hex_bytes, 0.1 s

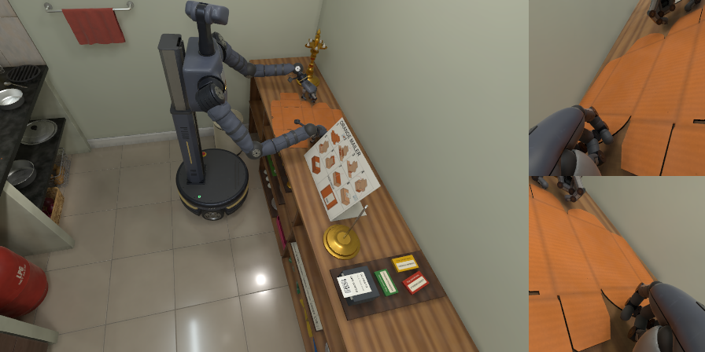R 395 1184 1179, 15 98 15, 66 -21 72, 27, tips 16 18 106, 16 76 107, 6 44 75, -10 40 66, -21 39 60. L 379 1184 1511, 15 98 -13, -72 20 66, 26, tips 16 -18 106, 16 -76 107, 6 -43 75, -10 -40 66, -21 -39 59. Base. Camera 1186, 6 80 60, 100 -7 0

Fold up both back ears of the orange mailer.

800800800800800800B41800800800800800800800800800800800800800800800800800800800800800B257F881680A800800800800800800800800800800800800800800800
